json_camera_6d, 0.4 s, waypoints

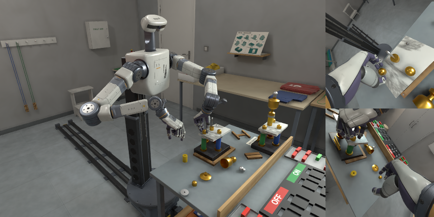R 70 155 1112, 3 92 39, 96 8 -28, 32, tips 15 14 125, 15 79 126, 7 44 74, -10 40 66, -21 39 59. L 248 128 1243, 12 97 20, 42 14 -90, 32, tips 15 -23 124, 24 -71 125, 6 -70 125, -10 -40 63, -22 -39 57. Base. Camera 775, -3 -92 -38
{"right": {"position": [0.070, 0.155, 1.112], "rotation": [0.289, -0.379, 0.879, 0.957, 0.084, -0.278], "gripper": 0.032, "thumb": [0.015, 0.014, 0.125], "index": [0.015, 0.079, 0.126], "middle": [0.007, 0.044, 0.074], "ring": [-0.010, 0.040, 0.066], "little": [-0.021, 0.039, 0.059]}, "left": {"position": [0.248, 0.128, 1.243], "rotation": [0.901, -0.189, 0.389, 0.417, 0.139, -0.898], "gripper": 0.032, "thumb": [0.015, -0.023, 0.124], "index": [0.024, -0.071, 0.125], "middle": [0.006, -0.070, 0.125], "ring": [-0.010, -0.040, 0.063], "little": [-0.022, -0.039, 0.057]}, "base": [0.000, 0.000, 0.000]}

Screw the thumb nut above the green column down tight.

{"right": {"position": [0.070, 0.155, 1.112], "rotation": [0.289, -0.379, 0.879, 0.957, 0.085, -0.278], "gripper": 0.032, "thumb": [0.015, 0.015, 0.125], "index": [0.015, 0.080, 0.126], "middle": [0.007, 0.044, 0.074], "ring": [-0.010, 0.040, 0.065], "little": [-0.021, 0.039, 0.059]}, "left": {"position": [0.248, 0.127, 1.242], "rotation": [0.575, -0.330, 0.749, 0.794, 0.004, -0.608], "gripper": 0.032, "thumb": [0.015, -0.023, 0.124], "index": [0.023, -0.071, 0.125], "middle": [0.007, -0.070, 0.125], "ring": [-0.010, -0.040, 0.066], "little": [-0.022, -0.039, 0.059]}, "base": [0.000, 0.000, 0.000]}
